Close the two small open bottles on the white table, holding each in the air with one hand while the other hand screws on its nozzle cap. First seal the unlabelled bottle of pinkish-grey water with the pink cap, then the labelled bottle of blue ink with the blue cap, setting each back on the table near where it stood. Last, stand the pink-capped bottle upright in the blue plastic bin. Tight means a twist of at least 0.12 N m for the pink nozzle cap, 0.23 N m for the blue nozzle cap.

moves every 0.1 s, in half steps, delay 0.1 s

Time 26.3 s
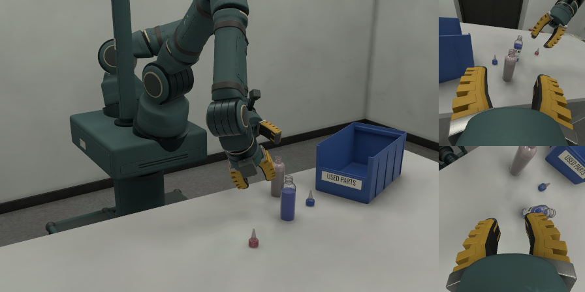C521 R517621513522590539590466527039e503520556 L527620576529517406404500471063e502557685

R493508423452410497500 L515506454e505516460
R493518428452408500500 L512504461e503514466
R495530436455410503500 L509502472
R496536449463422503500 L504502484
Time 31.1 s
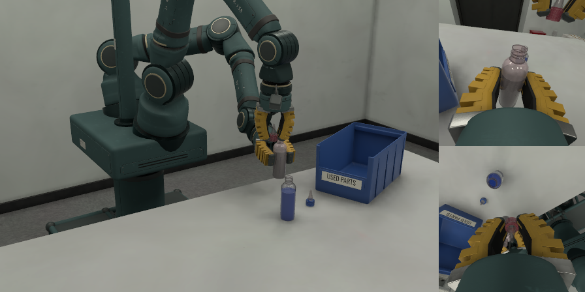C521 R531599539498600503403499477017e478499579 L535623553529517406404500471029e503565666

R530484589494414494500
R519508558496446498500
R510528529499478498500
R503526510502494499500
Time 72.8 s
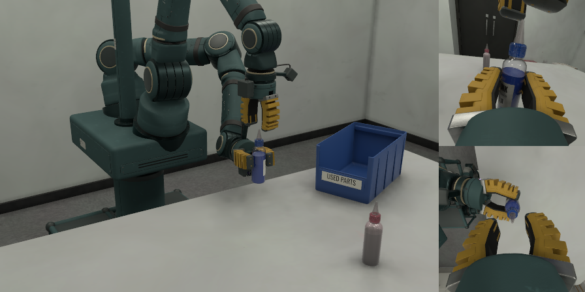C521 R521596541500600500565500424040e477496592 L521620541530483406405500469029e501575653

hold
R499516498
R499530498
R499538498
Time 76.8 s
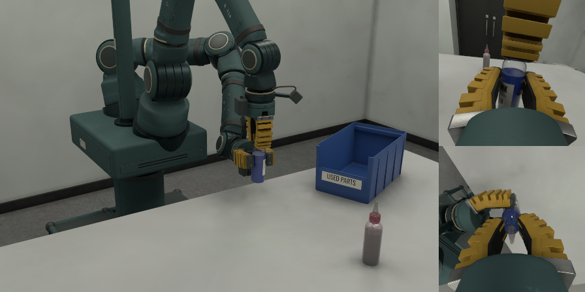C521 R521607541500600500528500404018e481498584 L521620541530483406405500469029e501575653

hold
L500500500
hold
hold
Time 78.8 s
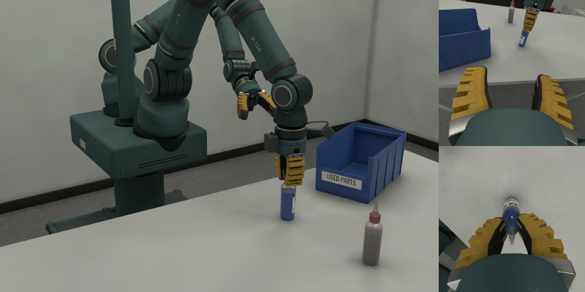C521 R537622522501600500528500404017e493512560 L526608600528540413405500469063e488533702

hold
hold
R501500502
hold
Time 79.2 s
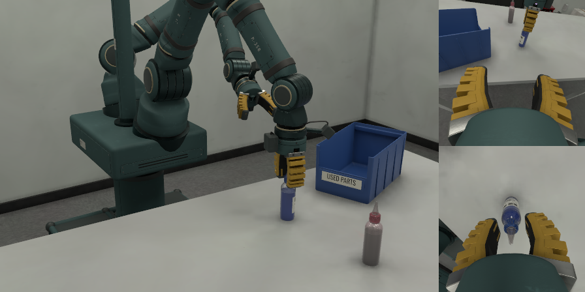C521 R537622522501600500528500404040e493512560 L526608599528540413405500469063e488533702

R500500500
hold
hold
R500478500
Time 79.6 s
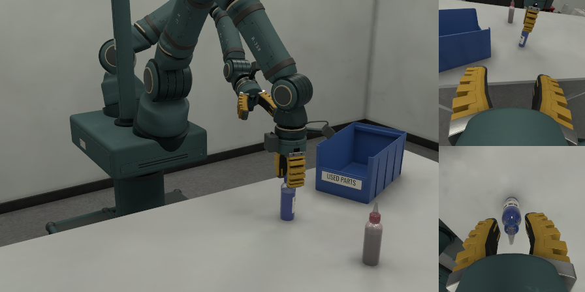C521 R537622522501600500528500404040e493512560 L526608599528540413405500469063e488533702

R501456497503502501500
R506440487510506497500
R514444471517510490516
R528472445531518478500e490524455
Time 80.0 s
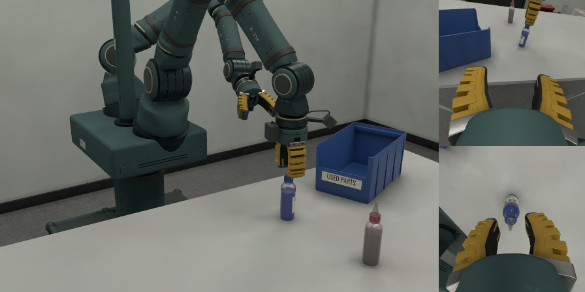C521 R538611519504600507524505403040e490510563 L526608599528540413405500469063e488533702

R538504423540524465500e492556414
R542520409536526454500e487568406
R545520410527524447500
R543518411511524443500e483562431
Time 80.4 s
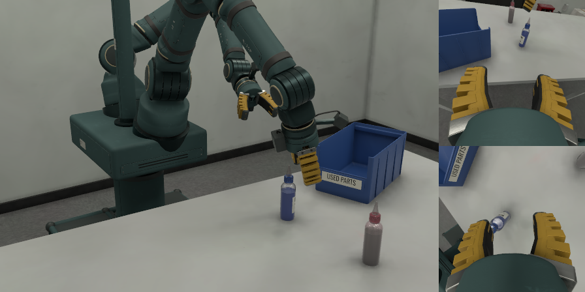C521 R546613503532591527513524404057e488523544 L526608599528540413405500469063e488533702

R544520408498524441500e487556445
R544520408482524441500e487550454
R542520413473522444500e490546462
R530516432472516459500e496536472
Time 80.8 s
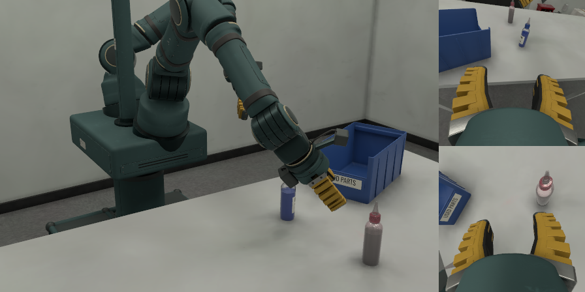C521 R556616484570570515506515401057e486534534 L526608599528540413405500469063e488533702

R520512451475512473500e499526482
R510508473485508486500
hold
hold
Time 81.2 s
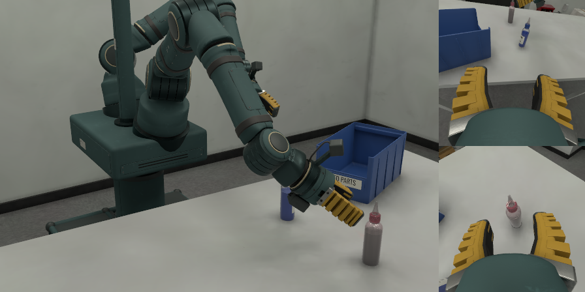C521 R560618475582557501500500400057e485538532 L526608599528540413405500469063e488533702

hold
hold
R509514499
R519530501
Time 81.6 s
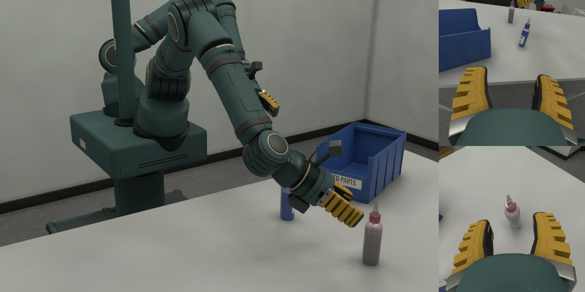C521 R561620475582557500500500400057e486538531 L526608600528540413405500469063e488533702

R528546500
R532548500
R532542500
R531532501
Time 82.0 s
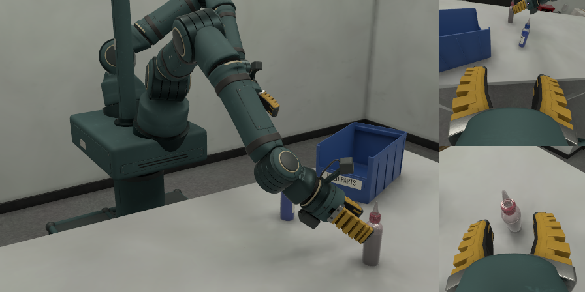C521 R567629475582557500500500400057e489547528 L526608599528540413405500469063e488533702

R528524500
R523516500
R514510501
R504504500
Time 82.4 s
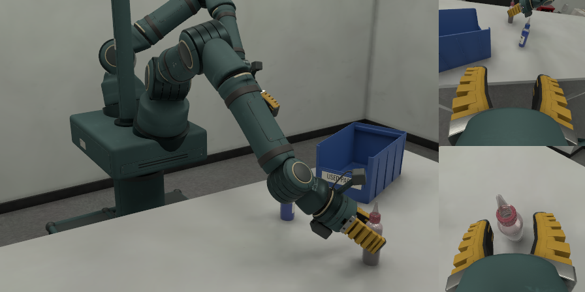C521 R572633475582557500500500400057e492551527 L526608599528540413405500469063e488533702

hold
R500498500500500500460
R500500500500500500460
R500500500500500500460
R500500500500500500460
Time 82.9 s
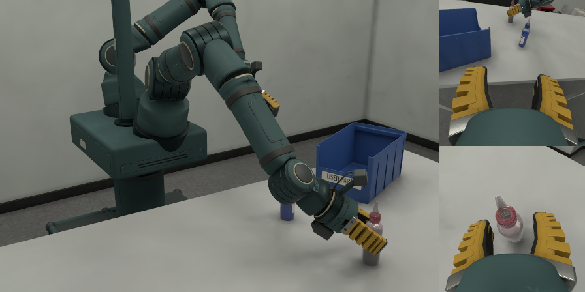C521 R572633475582557500500500400048e492551527 L526608599528540413405500469063e488533702

R500500500500500500463
hold
hold
hold
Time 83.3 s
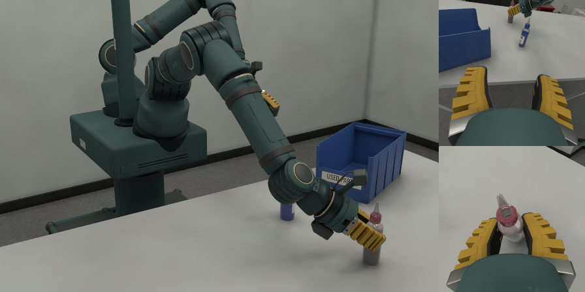C521 R572632475582557500500500400030e492551527 L526608599528540413405500469063e488533702

hold
hold
R501478506
R505452516500498500500
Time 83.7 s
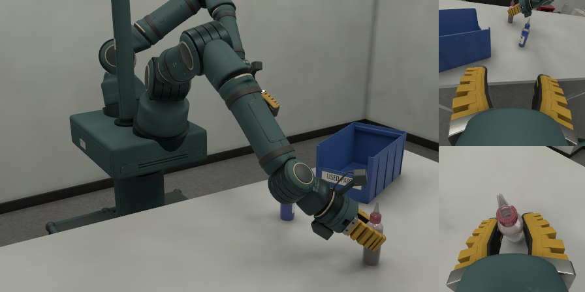C521 R572632475582557500500500400030e492550528 L526608599528540413405500469063e488533702

R511434542500488500500
R518432571500478500500
R521434585500474500500
R522436591500474500500
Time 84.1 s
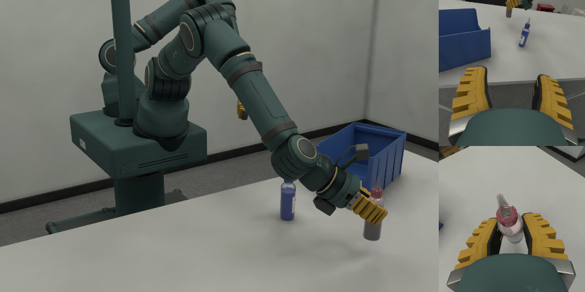C521 R575617489581557511513500401030e492537535 L526608599528540413405500469063e488533702

R521436589500474500500
R524434590500474500500
R525436592500472500500
R522440591500474500500
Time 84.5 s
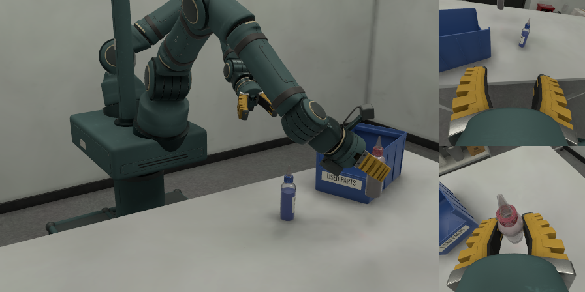C521 R580603508578557526532499405030e493525544 L526608599528540413405500469063e488533702

R523446593502474499500
R524452597502474499500
R526466601500472500500
R525480603501472502500
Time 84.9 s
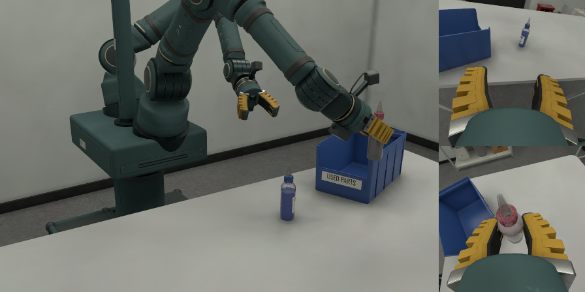C521 R584594527572557539547500412030e495518553 L526608599528540413405500469063e488533702

R526492605501474502500
R528502609500474500500e510496510
R527506607500476500500
R526508605500476500500
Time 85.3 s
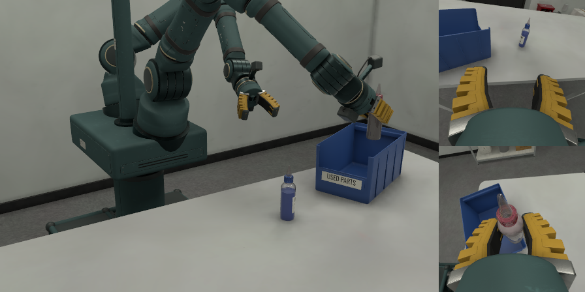C521 R591593553562558554566500424030e497517556 L526608599528540413405500469063e488533702

R526510605500474500500
R525510599500476500500
R520508583500480500500
R513504555500488500500
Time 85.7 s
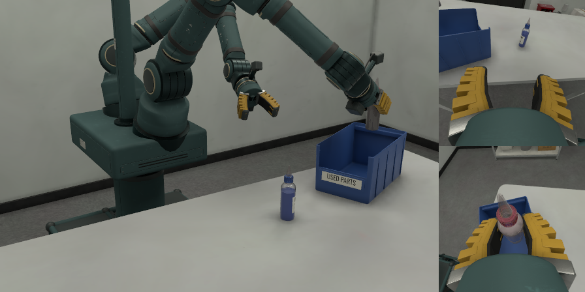C521 R596595572552558563577500436030e503519558 L526608599528540413405500469063e488533702

R506500531502494499500
hold
hold
hold
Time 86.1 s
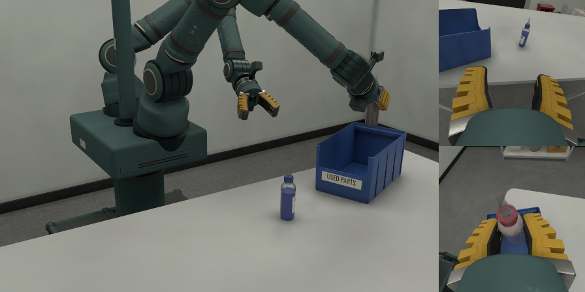C521 R597595578550557565579500439030e504519558 L526608599528540413405500469063e488533702

hold
R500526500
R500552500
R502574499
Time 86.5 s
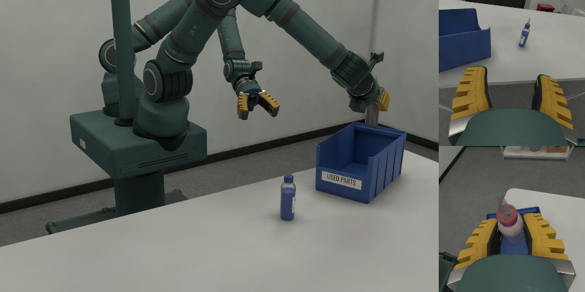C521 R597600578550557565579500439029e505522556 L526608599528540413405500469063e488533702

R499584498e522552462
R498588501e523558459
R499588498
R500580500
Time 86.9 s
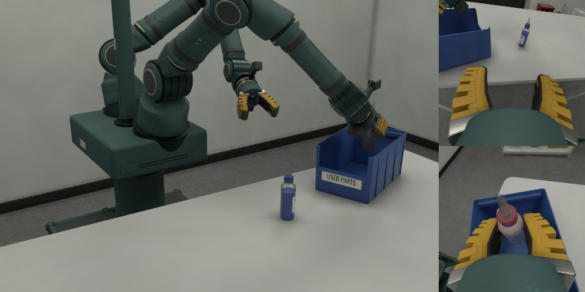C521 R597617578550557565579500439029e511534548 L526608599528540413405500469063e488533702

R500568500
R500548500
R500532500498500501522
R500516500
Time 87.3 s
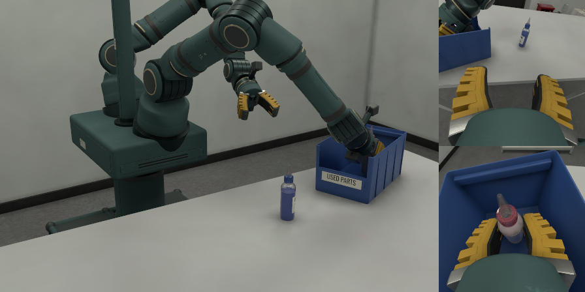C521 R597630578550557565579500439029e514542544 L526608599528540413405500469063e488533702

hold
R499502498500500500500
hold
hold
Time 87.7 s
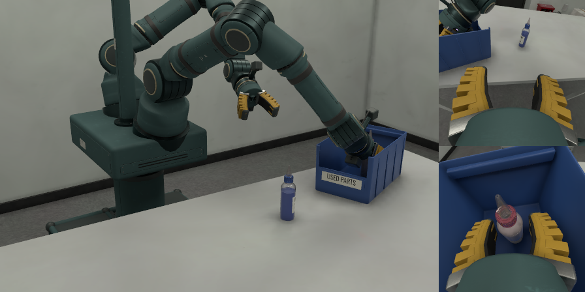C521 R597632578550557565579500439050e514543544 L526608599528540413405500469063e488533702

hold
hold
R498480497
R494458494
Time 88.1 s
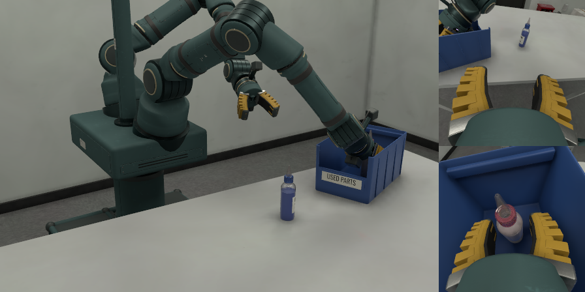C521 R597631578550557565579500439050e514541544 L526608599528540413405500469063e488533702

R491436492
R491424489
R490414487
R487410482
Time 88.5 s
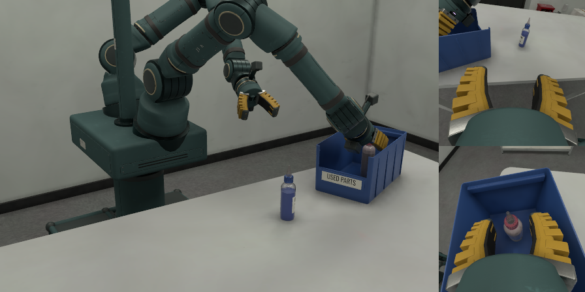C521 R595614575550557565579500439050e508529550 L526608599528540413405500469063e489533702

R480412473
R471418461e457452525
R461430449
R454444441
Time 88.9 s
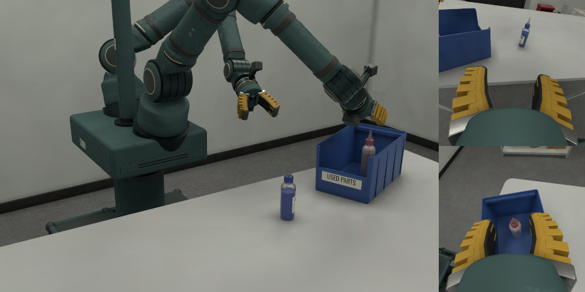C521 R588597567550558565579500439050e499518556 L526608599528540413405500469063e488533702

R451450436
R452456437
R463466452
R476478466
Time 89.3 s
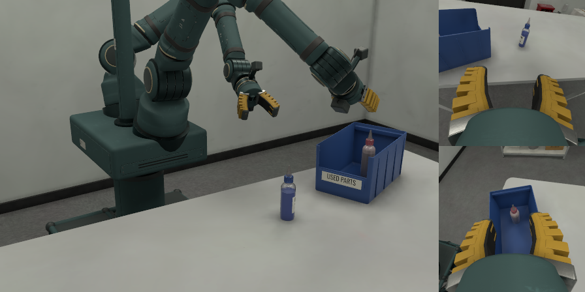C521 R579588555550558565579500439050e493513559 L526608599528540413405500469063e488533702

R488488484
hold
hold
hold
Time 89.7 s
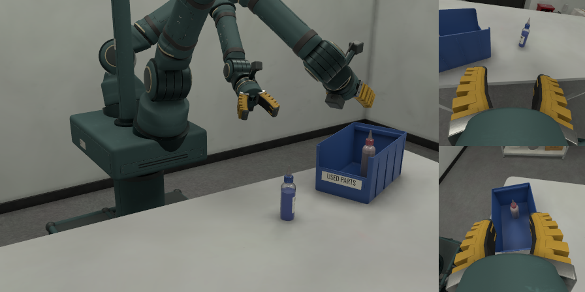C521 R577585552550557565579500439050e493513560 L526608599528540413405500469063e488533702

hold
hold
hold
hold
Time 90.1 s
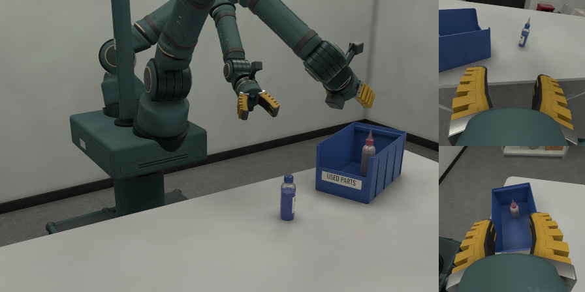C521 R577585552550557565579500439050e493513560 L526608599528540413405500469063e488533702

hold
hold
hold
hold
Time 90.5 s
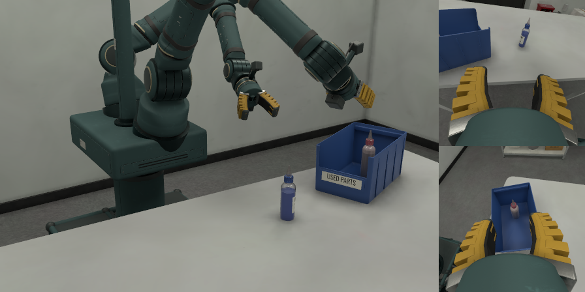C521 R577585552550557565579500439050e493513560 L526608599528540413405500469063e488533702

done
